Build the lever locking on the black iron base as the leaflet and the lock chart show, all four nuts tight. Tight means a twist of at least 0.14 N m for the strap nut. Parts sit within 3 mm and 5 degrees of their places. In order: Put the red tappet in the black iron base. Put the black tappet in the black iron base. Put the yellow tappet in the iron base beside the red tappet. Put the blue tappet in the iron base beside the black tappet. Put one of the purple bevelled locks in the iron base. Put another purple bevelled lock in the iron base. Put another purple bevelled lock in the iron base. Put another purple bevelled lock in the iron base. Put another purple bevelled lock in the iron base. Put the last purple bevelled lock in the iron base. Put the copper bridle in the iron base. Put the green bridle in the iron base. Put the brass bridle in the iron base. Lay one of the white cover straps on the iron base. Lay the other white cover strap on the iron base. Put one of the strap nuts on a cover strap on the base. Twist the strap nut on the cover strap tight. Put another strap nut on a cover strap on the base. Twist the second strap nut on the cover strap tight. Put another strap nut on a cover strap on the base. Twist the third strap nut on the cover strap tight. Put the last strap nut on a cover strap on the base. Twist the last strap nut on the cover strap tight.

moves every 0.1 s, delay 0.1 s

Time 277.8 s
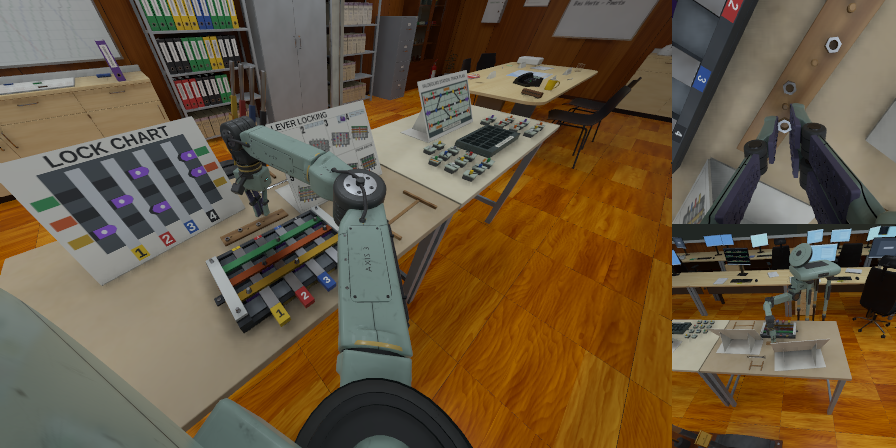C543 R438615395501600500404501528011e507565339

R544470501500473500500
R558485502499470500500
R563495502499470500500
R563500502499472500500
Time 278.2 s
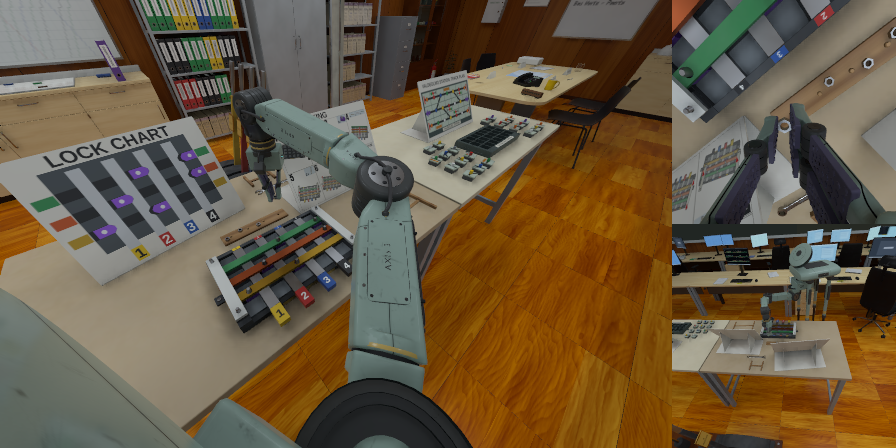C543 R453601395500600500400500492011e519559336

R560502502500477500500
R547504501500485499500
R530507501499493499500
R513505501
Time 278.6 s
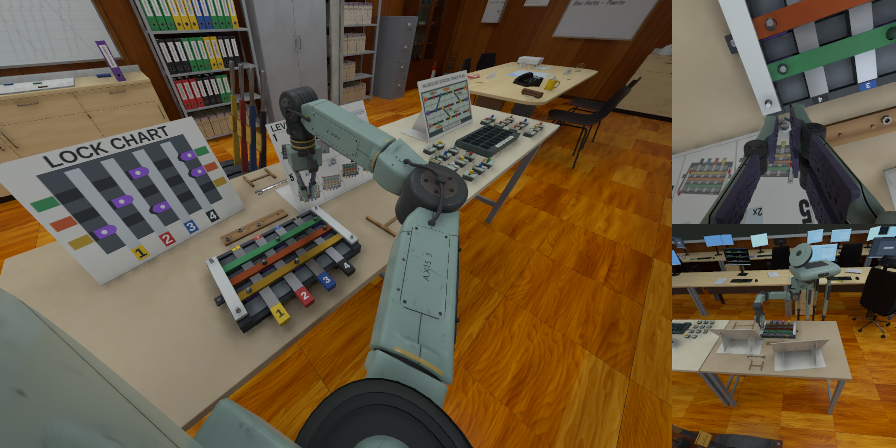C543 R477601396500600501408500460011e537560331

hold
hold
hold
hold
R500512500
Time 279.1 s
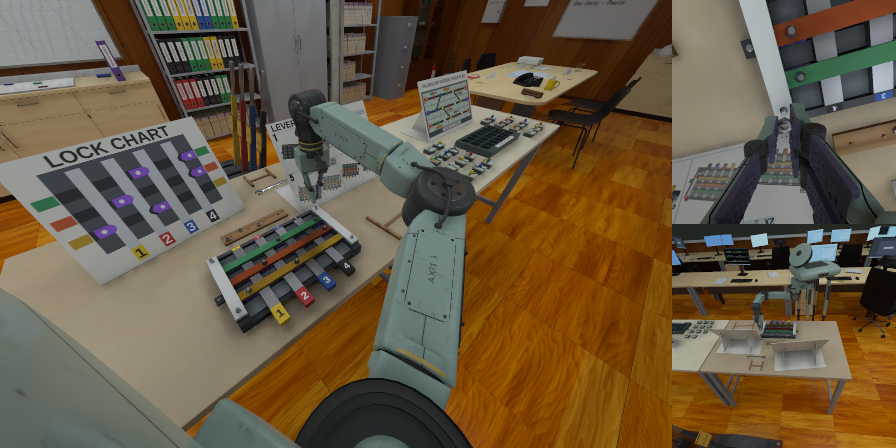C543 R481603396501600500409500458011e539561331

R500522500
R501523500
R501516500
R500509500
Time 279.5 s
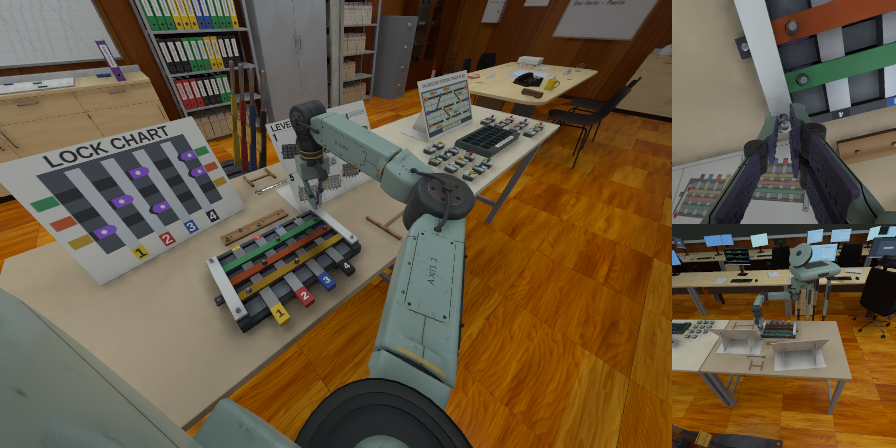C543 R481609396501600499409500459011e540564331

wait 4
R500500499
R500501499
hold
R500501499500500500500
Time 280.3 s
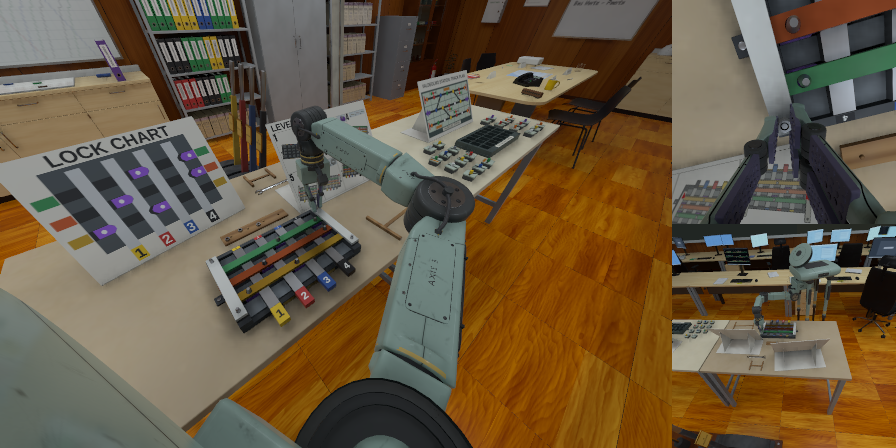C543 R481612396500600500409500459011e541565331

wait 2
R500501498500523500500
R500501498500547500500
R500501498500556500500
R500501498500558500500
